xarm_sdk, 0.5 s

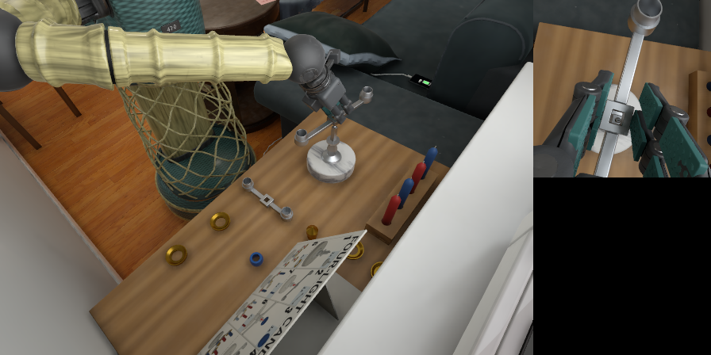R 737 161 211, 0 53 -85, 100 1 0, 29. Base. Camera 1131 -318 752, -51 32 -80, 62 78 -9
arm.set_servo_cartesian([736.7, 161.5, 211.1, 179.9, -31.8, 90.6])
arm.set_gripper_position(224)
base.move(0.0, 0.0, 0.0)

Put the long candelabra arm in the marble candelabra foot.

arm.set_servo_cartesian([740.5, 158.8, 200.3, 178.7, -31.4, 92.2])
arm.set_gripper_position(153)
base.move(0.1, 0.0, 0.0)
